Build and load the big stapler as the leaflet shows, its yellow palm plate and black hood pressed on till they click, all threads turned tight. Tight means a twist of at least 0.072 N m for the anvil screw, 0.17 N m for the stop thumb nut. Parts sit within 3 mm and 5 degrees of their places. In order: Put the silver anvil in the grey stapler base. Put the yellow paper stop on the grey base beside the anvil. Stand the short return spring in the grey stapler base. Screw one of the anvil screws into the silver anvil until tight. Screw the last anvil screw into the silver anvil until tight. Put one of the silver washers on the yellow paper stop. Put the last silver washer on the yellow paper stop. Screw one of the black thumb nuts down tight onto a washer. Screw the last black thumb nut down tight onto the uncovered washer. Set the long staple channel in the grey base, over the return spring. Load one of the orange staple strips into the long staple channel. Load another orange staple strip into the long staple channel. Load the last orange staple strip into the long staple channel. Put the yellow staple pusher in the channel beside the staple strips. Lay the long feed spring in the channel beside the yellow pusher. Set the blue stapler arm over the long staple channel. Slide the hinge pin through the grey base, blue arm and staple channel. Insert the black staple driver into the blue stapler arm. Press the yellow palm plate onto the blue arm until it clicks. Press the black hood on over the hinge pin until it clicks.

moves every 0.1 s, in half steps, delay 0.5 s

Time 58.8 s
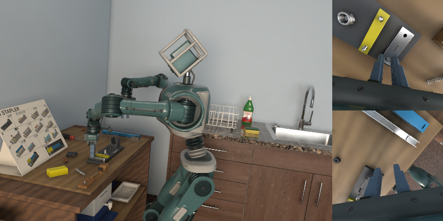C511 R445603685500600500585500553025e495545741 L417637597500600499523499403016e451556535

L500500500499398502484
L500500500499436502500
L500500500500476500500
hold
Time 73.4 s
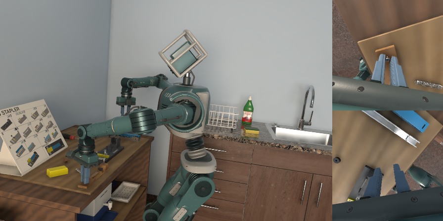C511 R445603685500600500585500553025e495546741 L427639528499600499426500568009e486558489

L502470531500478500500
L503466557500462500500
L506468581498444499500e460478528
L506472601500432500500
L508474609500426500500
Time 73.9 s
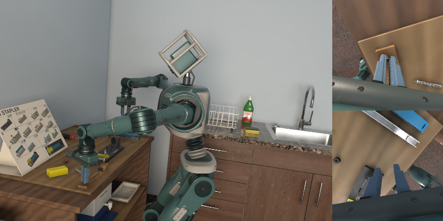C511 R445603685500600500585500553025e495546741 L427638529499600499426500567007e486558489

L509478610501422498500
L508480612501422498500
L508484612500422500500e440484573
L508496609500422500500
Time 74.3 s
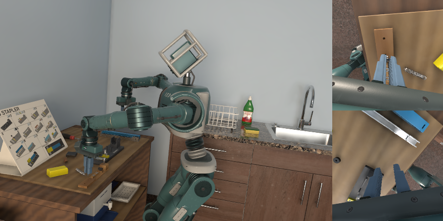C511 R445603685500600500585500553025e495546741 L428632540499600499410500544007e481555492

L505508605502426501500
L505524592502434501500
L506532574502448501500
L503530547502466501500
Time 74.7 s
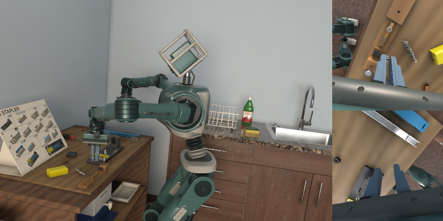C511 R445603685500600500585500553025e495546741 L429626564500600498401500489007e468552504

L500522520500484500500
L500510507500494500500
hold
L500500500
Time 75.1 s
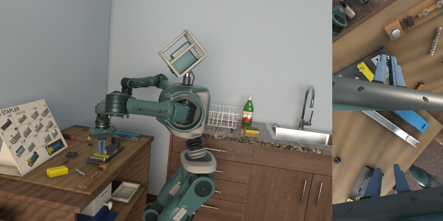C511 R445603685500600500585500553025e495546741 L430628587500600498421499439007e457552521

hold
hold
hold
L500504500
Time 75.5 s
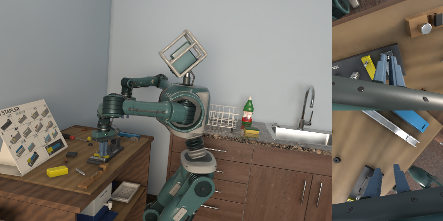C511 R445603685500600500585500553025e495546741 L431633594500600499432499427007e454555527

L499508502
L499512502502500501500
L500516500
L500514500
L500508500
L500504500
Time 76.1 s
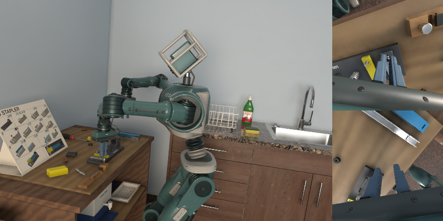C511 R445603685500600500585500553025e495546741 L431633594500600499432499427007e454555527

hold
hold
L500502500500548500500
L500502500500598500500
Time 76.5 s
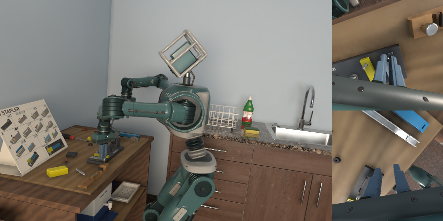C511 R445603685500600500585500553025e495546741 L431636594499600499432499427008e453557527

L500502500500614500500e500494500
L500502500500616500500
L500502500498616499500
L500502500498616499500
L500502500500616500500
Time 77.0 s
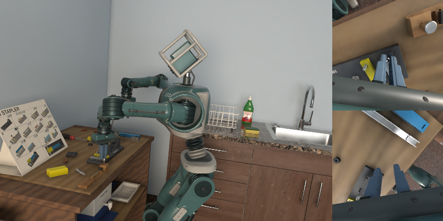C511 R445603685500600500585500553025e495546741 L431636594499600499422499437008e453557527

L500502500500614500500e500500500
L500502500500616500500
L500502500500616500500
L500502500498616499500e500496500
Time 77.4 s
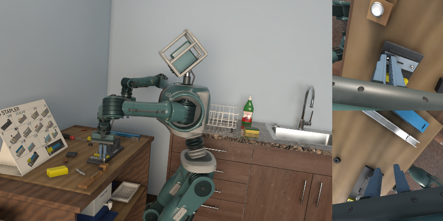C511 R445603685500600500585500553025e495546741 L431636594499600499402499518008e453556527

L500502500498616499500
L500502500498616499500
L500502500501614498500
L500502500501616498500e500500500
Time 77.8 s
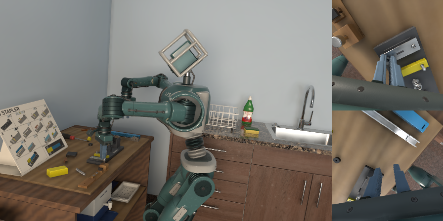C511 R445603685500600500585500553025e495546741 L431636594499600499451500587008e453556527

L500502500500608500500
L500502500500568500500
L500502500500524500510
L500502500500502500509
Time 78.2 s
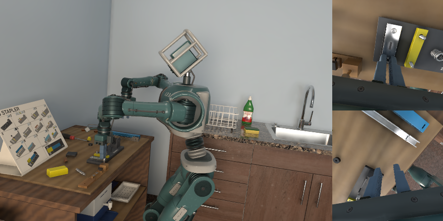C511 R445603685500600500585500553025e495546741 L431636594499600499536501593007e453556527

hold
hold
hold
hold
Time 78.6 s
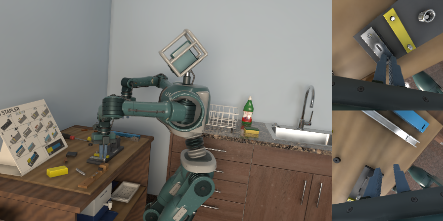C511 R445603685500600500585500553025e495545741 L431636594499600500589501546007e453556527

L500500500500454500500
L500500500500408500500
L500500500500390500500e500496500
L500500500500390500500
L500500500500390500500
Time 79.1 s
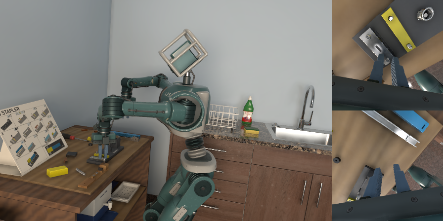C511 R445603685500600500585500553025e495545741 L431637594499600500589501546016e453556527

L500502500500390500500
L500502500500390500500
L500500500499390502500e500498500
L500500500499388502500
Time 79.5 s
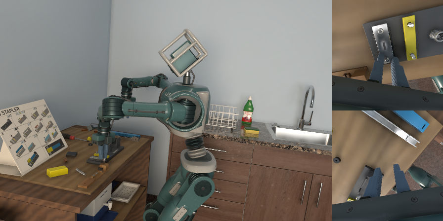C511 R445603685500600500585500553025e495545741 L431637594499600499552501585016e453556527

L500500500500390500500
L500500500502390501500e500498500
L500500500500390500500
L500500500500390500500
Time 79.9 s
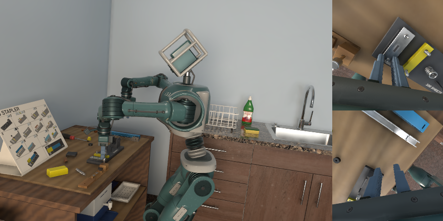C511 R445603685500600500585500553025e495545741 L431637594499600499473501596016e453557527

L500502500500390500500
L500500500499390502500e500498500
L500500500499390502500
L500500500500390500500
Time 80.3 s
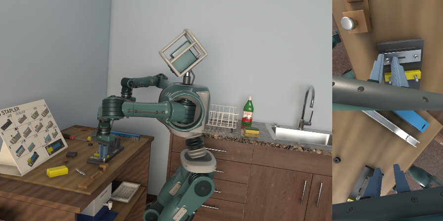C511 R445603685500600500585500553025e495545741 L431637594499600499410500544016e453557527

L500500500502390501500e501496498
L500500500500390500500
L500500500500390500500
L500500500500390500500
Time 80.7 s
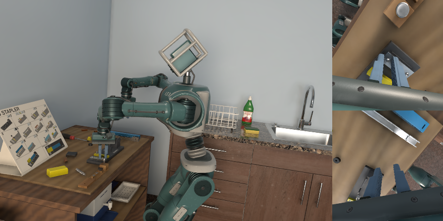C511 R445603685500600500585500553025e495545741 L431637594499600499407499463016e453557528

L500500500500390500500
L500500500500388500500
L500500500500388500500
L500500500499390502500e500494500
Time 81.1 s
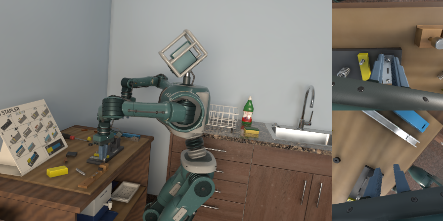C511 R445604685501600500585500553025e495546741 L431637594500600499465499407016e453557528

L500500500499390502500
L500500500500390500500
L500500500500398500484
L500500500500436500500
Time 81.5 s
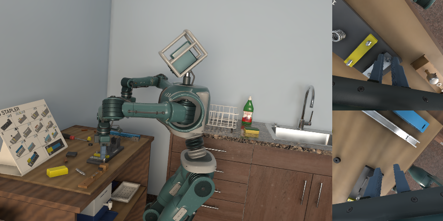C511 R445603685500600500585500553025e495546741 L431637594500600499546500411016e453558527

L502500501500478500500
L500500500
L500500500500500500500
hold
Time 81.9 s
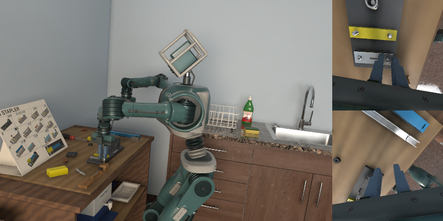C511 R445603685500600500585500553025e495546741 L431637594499600499597500474016e453558527

hold
L500500500500546500500
L500500500500592500500
L500500500500610500500e500496500
L500500500500610500500
L500500500500610500500
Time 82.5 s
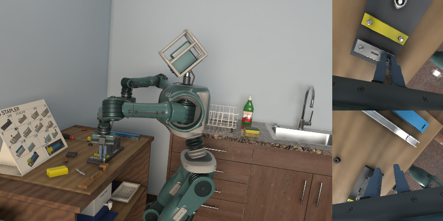C511 R445603685500600500585500553025e495546741 L431637594499600499600501502008e453558527

L500500500500610500500
L500500500500610500500e500496500
L500500500500610500500
L500500500500610500500
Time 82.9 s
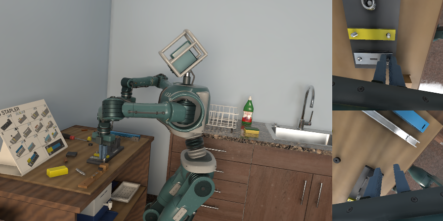C511 R445603685500600500585500553025e495546741 L431637594499600499586500450008e453558527

L500500500500610500500
L500500500500612500500e500496500
L500500500500610500500
L500500500500610500500
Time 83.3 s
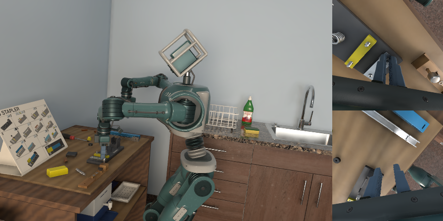C511 R445603685500600500585500553025e495545741 L431637594499600500521500402008e453558527

L500500500500610500500
L500500500500610500500
L500500500500610500500e499492504
L500500500500610500500
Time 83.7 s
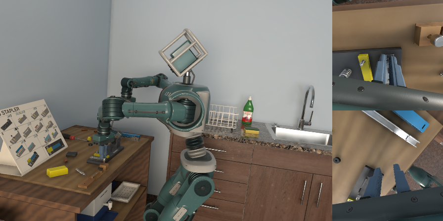C511 R445603685500600500585500553025e495545741 L431637594499600500442499419008e453557527

L500500500500610500500
L500500500500610500500
L500500500500610500500
L500500500500610500500
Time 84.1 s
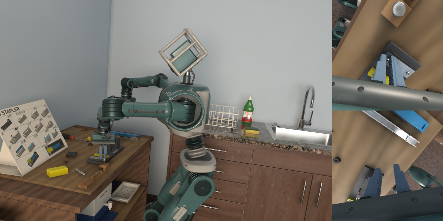C511 R445603685500600500585500553025e495545741 L431637594499600500401499489008e453557527

L500500500500610500500e500492500
L500500500500610500500
L500500500500610500500
L500498500500610500500
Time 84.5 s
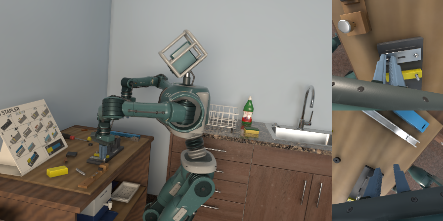C511 R445603685500600500585500553025e495546741 L431637594499600500425500566008e453557527

L500498500500610500500
L500498500500610500500
L500498500500602500500e500496500
L500498500500564500500
